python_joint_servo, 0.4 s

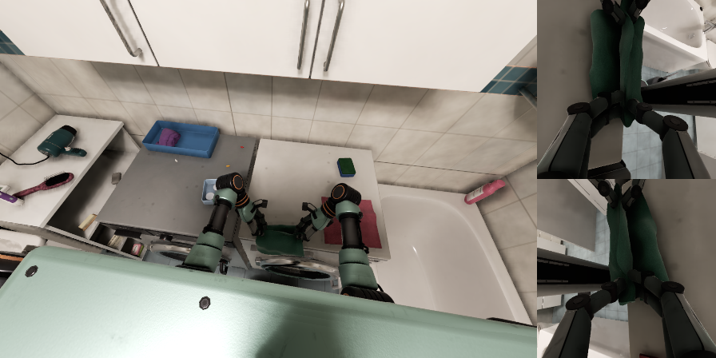R joints 6 -6 80 27 -109 13, 360 -73 899, -38 51 -77, 90 0 -44, 2, tips 0 -8 144, 12 9 147, -12 12 145. L joints 4 -8 84 24 -108 12, 353 71 898, -36 -49 -79, -91 -1 41, 3, tips 0 9 144, 12 -10 146, -12 -12 145. Torso joints 894. Base. Head 9 57. Camera 122 10 1642, 53 8 -84, 15 -99 0
right.servo_j([0.108, -0.112, 1.397, 0.465, -1.895, 0.225])
right.gripper.move(0.002)
right.move_thumb(0.000, -0.008, 0.144)
right.move_index(0.012, 0.009, 0.147)
right.move_middle(-0.012, 0.012, 0.145)
left.servo_j([0.064, -0.132, 1.460, 0.421, -1.888, 0.215])
left.gripper.move(0.003)
left.move_thumb(0.000, 0.009, 0.144)
left.move_index(0.012, -0.010, 0.146)
left.move_middle(-0.012, -0.012, 0.145)
torso.move(0.894)
base.move(0.000, 0.000, 0.000)
head.move(0.149, 1.001)

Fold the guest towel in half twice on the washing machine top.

right.servo_j([0.129, -0.122, 1.363, 0.405, -1.825, 0.172])
right.gripper.move(0.000)
right.move_thumb(0.000, 0.016, 0.130)
right.move_index(0.012, -0.013, 0.135)
right.move_middle(-0.012, -0.006, 0.137)
left.servo_j([0.180, -0.134, 1.316, 0.366, -1.816, 0.178])
left.gripper.move(0.000)
left.move_thumb(0.000, -0.015, 0.130)
left.move_index(0.012, 0.010, 0.136)
left.move_middle(-0.012, 0.006, 0.137)
head.move(0.147, 1.000)
